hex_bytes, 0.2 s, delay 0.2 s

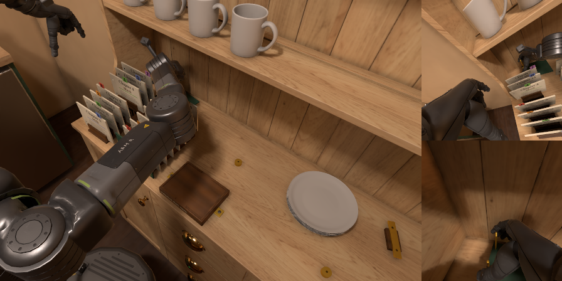R -162 636 878, -44 80 40, 71 4 71, 85, tips 15 -3 124, 21 97 125, 4 96 125, -12 97 122, -28 97 106. L -405 419 730, 0 100 0, -37 0 -93, 72, tips 15 12 123, 15 -105 124, 6 -44 75, -10 -40 67, -21 -39 60. Base. Camera 726, 2 76 65, 100 -3 0

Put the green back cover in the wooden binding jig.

7FA7FF8638008008006D78018578017FF7A38018017A58008007A48007FF7AE80180080080080080080040F800800800800800800800800800800800800800800800800800800
